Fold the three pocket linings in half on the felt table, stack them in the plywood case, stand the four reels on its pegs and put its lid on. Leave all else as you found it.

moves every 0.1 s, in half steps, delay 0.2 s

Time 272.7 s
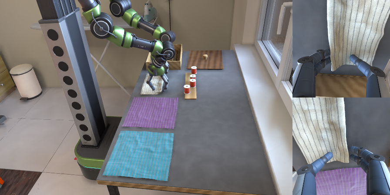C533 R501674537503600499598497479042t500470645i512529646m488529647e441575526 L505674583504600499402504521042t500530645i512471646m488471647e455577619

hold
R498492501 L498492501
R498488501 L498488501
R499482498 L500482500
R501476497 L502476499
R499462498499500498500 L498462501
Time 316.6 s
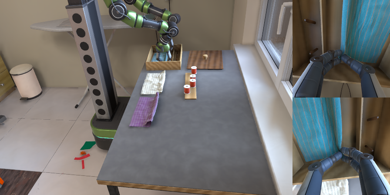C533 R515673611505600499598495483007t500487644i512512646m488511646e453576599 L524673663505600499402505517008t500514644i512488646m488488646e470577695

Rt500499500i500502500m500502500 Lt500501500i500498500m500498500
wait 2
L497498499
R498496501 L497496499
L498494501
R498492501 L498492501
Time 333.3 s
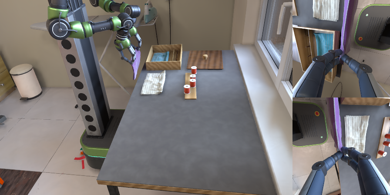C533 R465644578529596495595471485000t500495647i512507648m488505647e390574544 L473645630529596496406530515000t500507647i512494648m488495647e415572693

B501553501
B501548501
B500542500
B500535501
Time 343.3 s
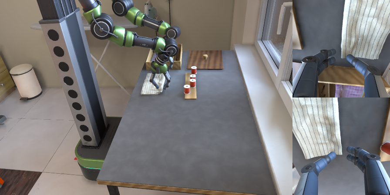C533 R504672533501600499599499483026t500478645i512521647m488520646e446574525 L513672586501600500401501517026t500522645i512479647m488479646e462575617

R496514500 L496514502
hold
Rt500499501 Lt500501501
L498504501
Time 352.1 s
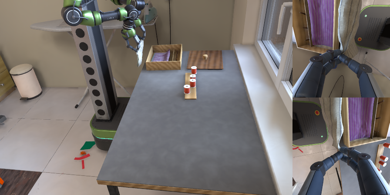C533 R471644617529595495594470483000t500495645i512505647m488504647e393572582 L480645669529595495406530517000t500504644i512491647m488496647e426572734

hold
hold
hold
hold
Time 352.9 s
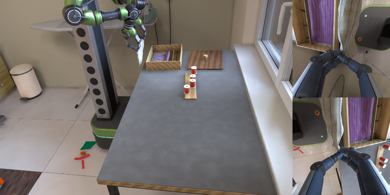C533 R472645618529595495594470483000t500495645i512505647m488504647e395573584 L481645670529595495406530517000t500504644i512491647m488496647e426573733

R601530481501498508500 L598530484501498508500
R607536480500498511500 L603538485502498510500
R601544481501500513500 L599544486503500512500
R596550483503500516500 L592550485503500516500
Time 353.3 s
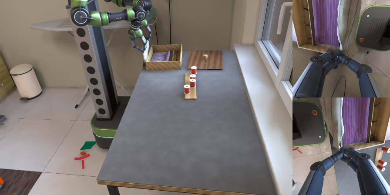C533 R485649616526597496595474484000t500495645i512505647m488504647e408578592 L493649668526596495405526516000t500504644i512491647m488496647e432577721

R588554482504500518500 L587554485504500518500
R584556482504500518500 L585556484504500518500
R574554484503500516500 L577554485504500518500
R567550488502500514500 L567550488504500514500
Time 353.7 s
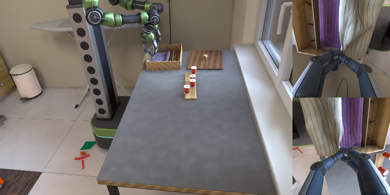C533 R500657613517598497597483484000t500495645i512505647m488504647e427580598 L508657666517598497403517516000t500504644i512491647m488496647e447580708

R556544488501500513500 L557544490503500512500
R549538491500500511500 L546540490502500510500
R541534493501500508500 L540534491501500508500
R534528493501500506500 L534528493501500506500
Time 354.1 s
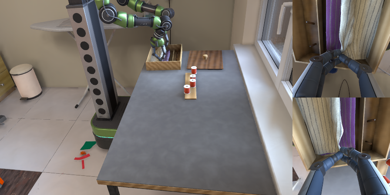C533 R511665612509600498598491484000t500495645i512505647m488504647e444578600 L519665664509600498402509517000t500504644i512491647m488496647e461579700

R522520495 L523518496
hold
hold
hold
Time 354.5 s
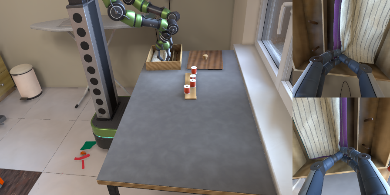C533 R516670611505600499598495483000t500495645i512505647m488504647e453576600 L524670663505600499402505517000t500504644i512491647m488496647e468578697

hold
hold
hold
R500498500
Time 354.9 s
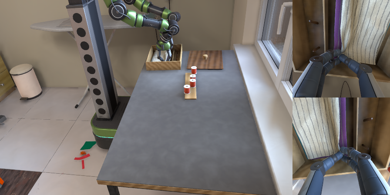C533 R516670611505600498598495484000t500495645i512505647m488504647e453576601 L524670663505600499402505517000t500504644i512491647m488496647e469578697

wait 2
R497498499t500516491i500486493m500487493 Lt500486492i500515493m500514493
Rt500502497i500498497m500499497 Lt500502498i500501497m500499497
Rt500486500i500512499m500514499 Lt500519502i500485500m500482500
Rt500481501i500515500m500518500 Lt500523502i500479500m500476500
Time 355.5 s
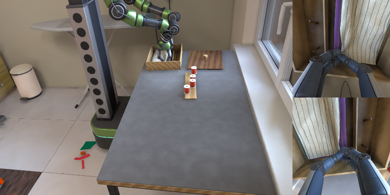C533 R516670610505600499598495484000t500495644i512505647m488504647e453576600 L524670663505600499402505517000t500504644i512491647m488496647e469578697

Rt500479502i500519501m500520501 Lt500527503i500479501m500475501
Rt500489501i500511501m500511501 Lt500515500i500488500m500486500
Lt500506500i500496500m500494500
Ri500501500 Lm500499500
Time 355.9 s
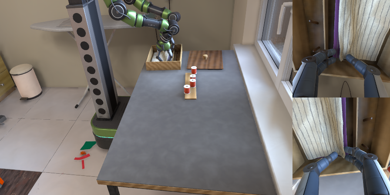C533 R516670610505600498598495483027t500477645i512521647m488521647e453576600 L524670663505600499402505517038t500528646i512473647m488473647e469578697

Rt500501500
R498498501
L499498498
R498496501 L499496498
R498494501 L500494500
R498490501 L498490501
R498484501501500497500 L498484501
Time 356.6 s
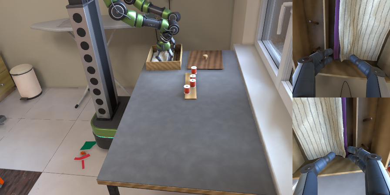C533 R516669610505600498598495484030t500476645i512523647m488523647e452576600 L525670663505600499402505517043t500530646i512471647m488470647e469578697

R497474499500500496500 L497474499500500496500
R499460498499500492500 L497460499499500492500
R498446496499500487500 L497444499498500486500
R495436494497502484500 L499436498497496484500
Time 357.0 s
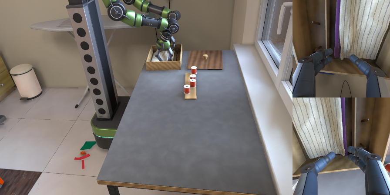C533 R516666610507600499598493483030t500476645i512523647m488523647e449577600 L525666663507600499402507517043t500530646i512471647m488470647e466578698

R490434487498502481500 L506432495495492485500
R482442471499504483500 L521436493490476493500
R475454450500508485500 L539444489484456503500
R466466430500512485500 L558448487480436513500
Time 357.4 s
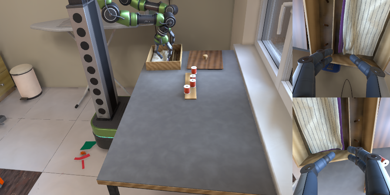C533 R515656608516599498597484483030t500476645i512523647m488523647e440579599 L526656662515599497402515512043t500530646i512471647m488470647e460579701

R460472417500516485500 L570452484477422521500
R455474410500518485500 L576452483474416525500
R455474409500518485500 L577452485473412528500
R452474408500518485500 L577450485470412527500
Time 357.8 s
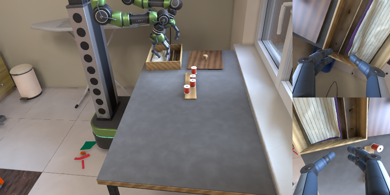C533 R511651596524597497594476475030t500476645i512523647m488523647e428580598 L536648660508599489404505473043t500530646i512471647m488470647e468578700

R452476408500518485500 L577450485470412527500
R452476408500518485500 L577450485472412526500
R454476407500518485500 L577452485472412526500
R455476410501516487500 L574454484474414525500
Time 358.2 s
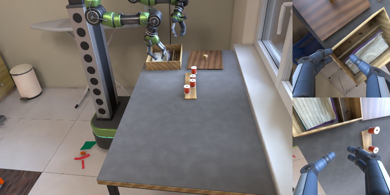C533 R504647581532595495589469466030t500476645i512523647m488523647e419579600 L548641657503597476428485432043t500530646i512471647m488470647e476576701

R458478416501516487500 L568458485473420523500
R464482429500512489500 L558464487478432519500
R472486447499510492500 L542472492484450514500
R481490467 L526480495489468509500
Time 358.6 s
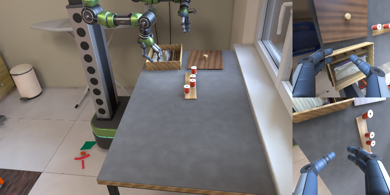C533 R498644567538592493583463458030t500476645i512523647m488523647e415579604 L559634655504593464467467412043t500530646i512471647m488470647e479575702

R490494483499504498500
hold
L500498500499496498500
hold
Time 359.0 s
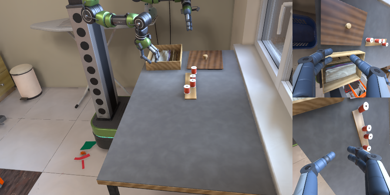C533 R496643563540591492581461456030t500476645i512523647m488523647e415579606 L563632654505592460480462410043t500530646i512471647m488470647e479575703

hold
L498500501500500500500
hold
hold
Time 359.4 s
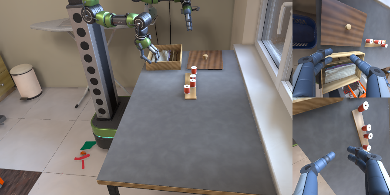C533 R496643563540591492581461456030t500476645i512523647m488523647e415579606 L563632654506592460481462409043t500530646i512471647m488470647e478576703

hold
B500496500
B501486500
B501473501
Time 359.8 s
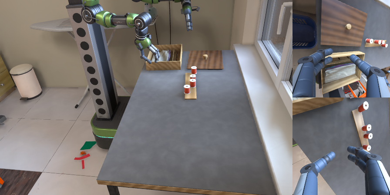C533 R496643563539592492581461456030t500476645i512523647m488523647e415579605 L563632654506591460481462410043t500530646i512471647m488470647e478575702

B502460501
B502450501
B503443501
B502441502
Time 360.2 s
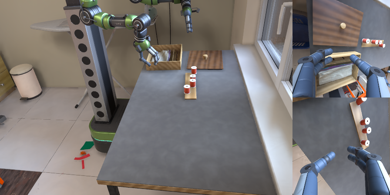C533 R494642548539591492581461456030t500476645i512523647m488523647e413579590 L561632639506591460481461410043t500530646i512471647m488470647e476575687

B502443502
B502449502
B502457501
B502469501
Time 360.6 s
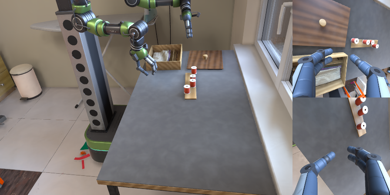C533 R490643523540591493581461457030t500476645i512523647m488523647e409579566 L556632615506592461482462409043t500530646i512471647m488470647e471575663

B501482500
L501498506 B501491500
B504486500
B508472500
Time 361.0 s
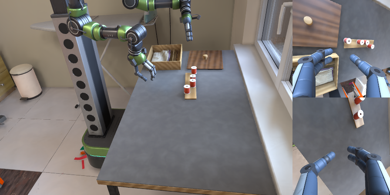C533 R489643514540592493581461457030t500476645i512523647m488523647e408579556 L555632606506592460482462409043t500530646i512471647m488470647e470575654

B512458500
B513450500
B513450499
B511458499
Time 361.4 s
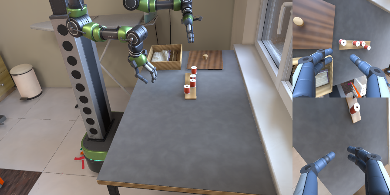C533 R491642499540591492581461457030t500476645i512523647m488523647e410579540 L557632591506591460482461410043t500530646i512471647m488470647e471575638

B508473500
hold
hold
hold
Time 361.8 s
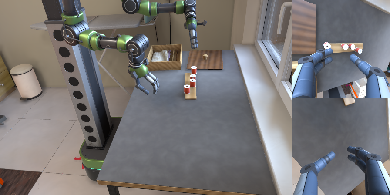C533 R491643483540592493581461456030t500476645i512523647m488523647e410579527 L558632575506592461482463409043t500530646i512471647m488470647e472576624

hold
hold
hold
hold
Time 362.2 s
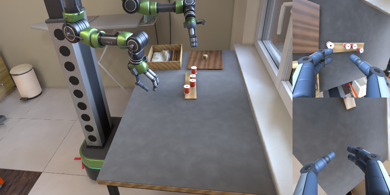C533 R491642487540591492581461457030t500476645i512523647m488523647e410579528 L557632579506591460482461410043t500530646i512471647m488470647e472575626

hold
hold
hold
hold
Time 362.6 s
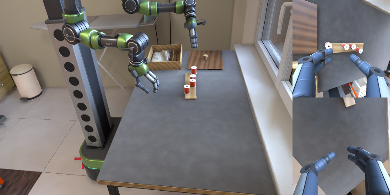C533 R491643485540592492581461457030t500476645i512523647m488523647e410579528 L558632577506592460482462409043t500530646i512471647m488470647e472575625

hold
hold
L497500499
R498510501e500510500 L498508501e502510499
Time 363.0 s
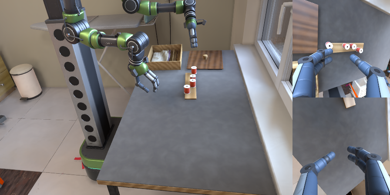C533 R491643486540592492581461457030t500476645i512523647m488523647e410579528 L558632577506592460482462409043t500530646i512471647m488470647e472575625

R498524501e500526500 L498524501e502526499
R498544501e502542499 L498544501e502542499
R498560501e502552499 L498560501e504552498
R498566501e502556499 L498566501e504556498
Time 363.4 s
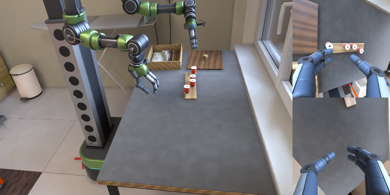C533 R491646486540591492581461457030t500476645i512523647m488523647e410582528 L557635577506592460482462409043t500530646i512471647m488470647e472578625

R498562501e502558499 L498562501e502556499
R498558501e500558500 L498556501e502556499
R498554501e502558499 L498554501e502556499
R498554501e502558499 L498554501e502556499
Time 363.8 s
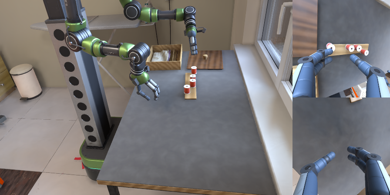C533 R491656486540592492581461457030t500476645i512523647m488523647e410591528 L558645577506592460482462409043t500530646i512471647m488470647e472587625

R498548501e500558500 L498548501e500558500
R498534501e500548500 L498534501e500548500
hold
hold
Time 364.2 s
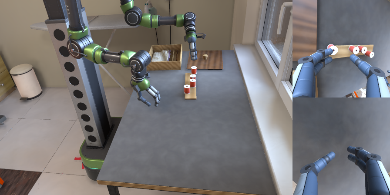C533 R491664486540592492581461457030t500476645i512523647m488523647e410600528 L558653578506592460482462409043t500530646i512471647m488470647e472596625

hold
hold
L501518506
L502534510
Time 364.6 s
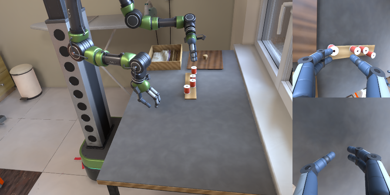C533 R491665486540591492581461457030t500476645i512523647m488523647e410601528 L557654578506592460482462409043t500530646i512471647m488470647e472598625

L502542510
L501538506
hold
L499512503
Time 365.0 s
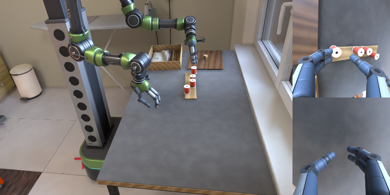C533 R491665486540592492581461457030t500476645i512523647m488523647e410601528 L558660579506592460482462409043t500530646i512471647m488470647e474597625

L498504501
hold
hold
hold
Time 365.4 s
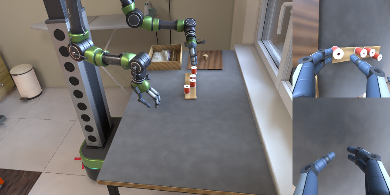C533 R491665486540592492581461457030t500476645i512523647m488523647e410601528 L558661579506592460482462409043t500530646i512471647m488470647e474597625

hold
hold
L496498502
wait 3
L498510501500502500500
L496522500
L496534500
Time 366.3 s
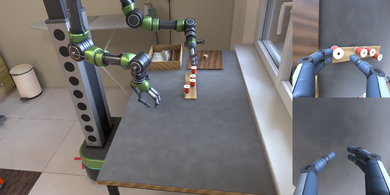C533 R491665486540592492581461457030t500476645i512523647m488523647e410601528 L558661579506592460482462409043t500530646i512471647m488470647e474597625

L496542500
L498542501
L498538501
L498526501
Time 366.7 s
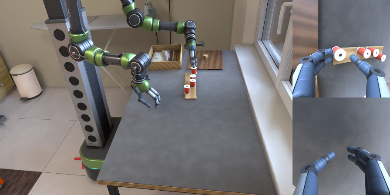C533 R491665486540592492581461457030t500476645i512523647m488523647e410601528 L557667579505592460481462410043t500530646i512471647m488470647e476597625

L498514501
hold
hold
hold
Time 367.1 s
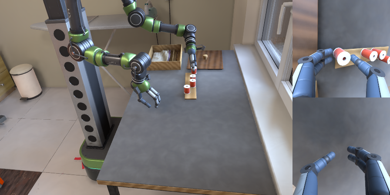C533 R491665486540592492581461457030t500476645i512523647m488523647e410601528 L557671579506592460481462410043t500530646i512471647m488470647e477596625

Lt500496500i500504500m500504500
Lt500488500i500512500m500512500
Lt500488500i500512500m500512500
Lt500498500i500502500m500502500
Lt500496498i500503498m500502499
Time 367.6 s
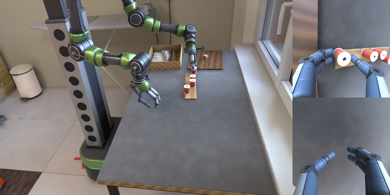C533 R491665486540592492581461457030t500476645i512523647m488523647e410601528 L557671579506592460481462410031t500524646i512477647m488476647e477596625

Lt500491496i500506497m500505497
Lt500489496i500508497m500507497
Lt500490497i500509498m500508498
hold
